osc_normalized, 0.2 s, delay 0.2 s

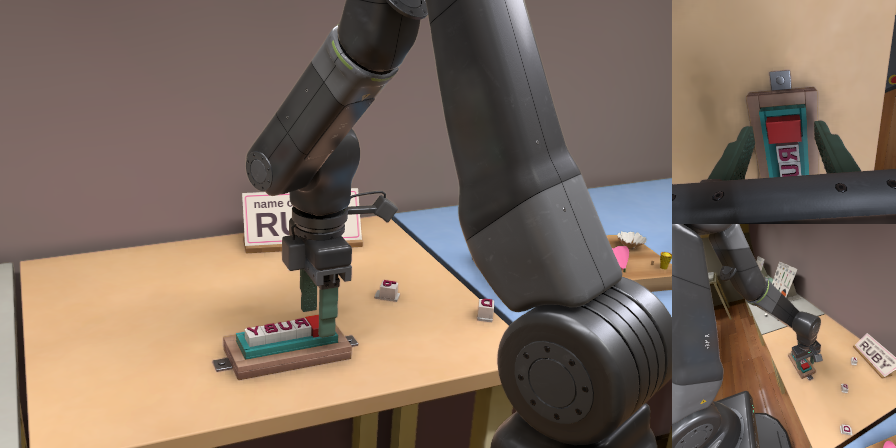R 447 131 53, 0 0 -100, -100 -6 0, 59. Base. Camera -435 397 587, 87 -28 -40, -30 -95 3

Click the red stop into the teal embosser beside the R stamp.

[-0.002, -0.002, 0.167, 0.000, 0.000, 0.000, -0.08, 0.000, 0.000, 0.000]
